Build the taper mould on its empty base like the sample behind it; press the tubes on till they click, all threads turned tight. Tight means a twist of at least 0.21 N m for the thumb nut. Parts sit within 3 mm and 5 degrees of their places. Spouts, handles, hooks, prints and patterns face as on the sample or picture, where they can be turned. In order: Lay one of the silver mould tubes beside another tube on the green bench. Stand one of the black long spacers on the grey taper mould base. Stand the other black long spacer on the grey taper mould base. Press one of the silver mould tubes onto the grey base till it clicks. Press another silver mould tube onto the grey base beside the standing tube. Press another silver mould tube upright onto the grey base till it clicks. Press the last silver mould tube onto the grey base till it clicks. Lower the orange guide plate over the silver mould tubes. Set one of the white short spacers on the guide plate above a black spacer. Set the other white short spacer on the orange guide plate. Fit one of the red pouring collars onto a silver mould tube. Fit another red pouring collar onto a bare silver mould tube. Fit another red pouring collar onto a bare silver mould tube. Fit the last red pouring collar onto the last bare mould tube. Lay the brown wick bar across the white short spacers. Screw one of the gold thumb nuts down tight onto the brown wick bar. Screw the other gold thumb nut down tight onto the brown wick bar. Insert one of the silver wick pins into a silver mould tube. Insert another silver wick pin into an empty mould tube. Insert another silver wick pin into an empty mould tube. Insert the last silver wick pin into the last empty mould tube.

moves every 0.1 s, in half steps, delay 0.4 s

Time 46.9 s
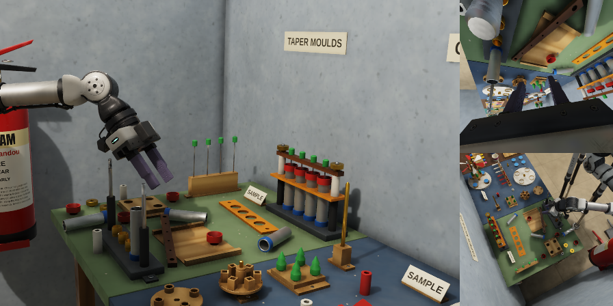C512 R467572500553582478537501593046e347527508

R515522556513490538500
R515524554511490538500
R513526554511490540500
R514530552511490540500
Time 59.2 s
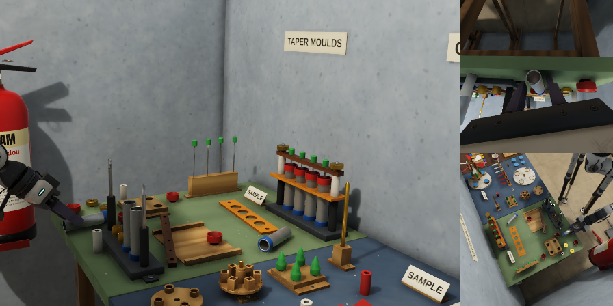C512 R415602520568569525446524580036e305547450

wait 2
R498472500497498508500
R498444500492496515500
R500420496487494523500e502418547
R503414492484492528500
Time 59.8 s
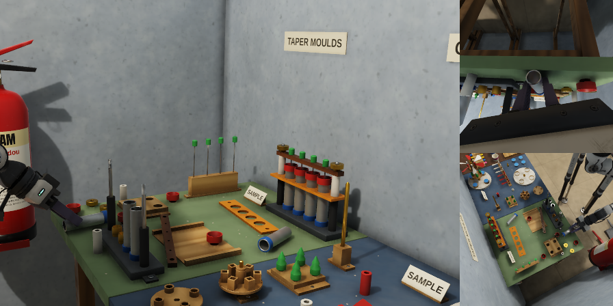C512 R415602520568569525446524580025e305547450

R505408491484490532500
R509406489482490534500
R514408486480492532500
R518410484480492532500
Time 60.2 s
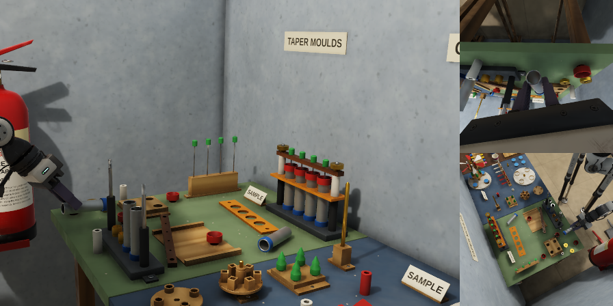C512 R415588520556580522439522576025e306532459

R523412481478492532500
R527410477478492532500e569424563
R531412476478492530500e569470575
R536414472478494530500e575486580
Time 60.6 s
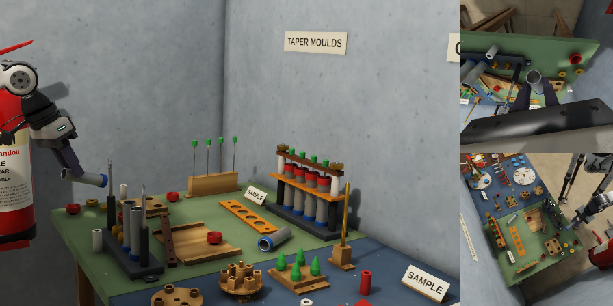C512 R417570517534593513430516570025e315508472

R542420469476494529500e587486581
R549426466474494529500e598468571
R559442459474494527500e606448553
R566462456474494527500e610436538
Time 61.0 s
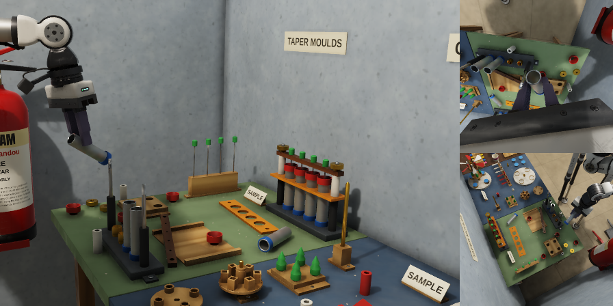C512 R423551512513599499423511564025e329498486

R566502454474494527500e608458538
R559540459473494527500
R544572467471494525500
R531584476471494523500
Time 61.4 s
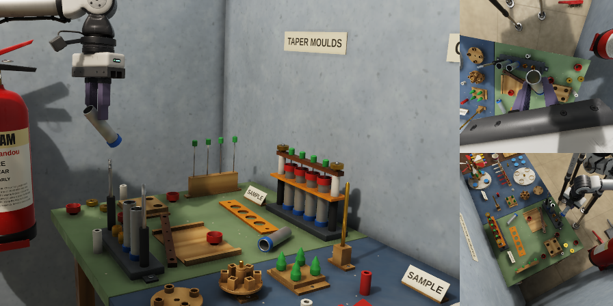C512 R435539504494598482419506559025e350488498

R519592480471494523500
R512592485471496523500
R505592489471496521500
R503588490473496519500
